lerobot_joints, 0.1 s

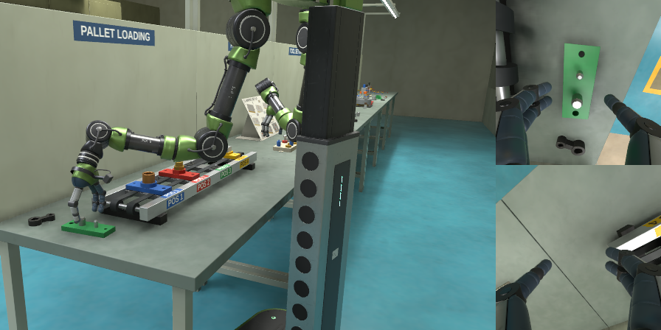R joints 23 3 120 -42 -108 -120, 401 -434 168, 0 0 -100, 21 98 0, 80, tips 0 -49 145, 12 48 147, -12 48 147. L joints 53 12 90 -33 -80 -123, 335 650 60, 0 0 -100, -34 94 0, 78, tips 0 48 145, 12 -47 147, -12 -47 147. Torso joints 747. Base. Camera -764 1326 525, 58 -78 -24, -80 -61 3
{"right_j1.pos": 23.3, "right_j2.pos": 2.6, "right_j3.pos": 120.4, "right_j4.pos": -41.6, "right_j5.pos": -107.9, "right_j6.pos": -119.9, "right_grip.pos": 63, "right_thumb_x.pos": 0.0, "right_thumb_y.pos": -48.8, "right_thumb_z.pos": 145.2, "right_index_x.pos": 11.5, "right_index_y.pos": 48.0, "right_index_z.pos": 146.7, "right_middle_x.pos": -11.5, "right_middle_y.pos": 48.0, "right_middle_z.pos": 146.7, "left_j1.pos": 52.7, "left_j2.pos": 11.8, "left_j3.pos": 90.2, "left_j4.pos": -33.0, "left_j5.pos": -79.6, "left_j6.pos": -123.0, "left_grip.pos": 62, "left_thumb_x.pos": 0.0, "left_thumb_y.pos": 47.7, "left_thumb_z.pos": 145.4, "left_index_x.pos": 11.5, "left_index_y.pos": -47.2, "left_index_z.pos": 146.6, "left_middle_x.pos": -11.5, "left_middle_y.pos": -47.0, "left_middle_z.pos": 146.9, "t1.pos": 747.3, "forward.pos": 0.0, "left.pos": 0.0, "turn_left.pos": 0.0}

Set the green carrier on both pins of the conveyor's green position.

{"right_j1.pos": 23.3, "right_j2.pos": 2.6, "right_j3.pos": 120.4, "right_j4.pos": -41.6, "right_j5.pos": -107.9, "right_j6.pos": -119.9, "right_grip.pos": 64, "right_thumb_x.pos": 0.0, "right_thumb_y.pos": -49.6, "right_thumb_z.pos": 145.2, "right_index_x.pos": 11.5, "right_index_y.pos": 48.3, "right_index_z.pos": 146.7, "right_middle_x.pos": -11.5, "right_middle_y.pos": 48.3, "right_middle_z.pos": 146.7, "left_j1.pos": 52.6, "left_j2.pos": 11.6, "left_j3.pos": 85.9, "left_j4.pos": -33.6, "left_j5.pos": -75.8, "left_j6.pos": -120.4, "left_grip.pos": 56, "left_thumb_x.pos": 0.0, "left_thumb_y.pos": 42.8, "left_thumb_z.pos": 145.4, "left_index_x.pos": 11.5, "left_index_y.pos": -42.3, "left_index_z.pos": 146.6, "left_middle_x.pos": -11.5, "left_middle_y.pos": -43.1, "left_middle_z.pos": 146.9, "t1.pos": 747.3, "forward.pos": 0.1, "left.pos": 0.1, "turn_left.pos": 0.0}
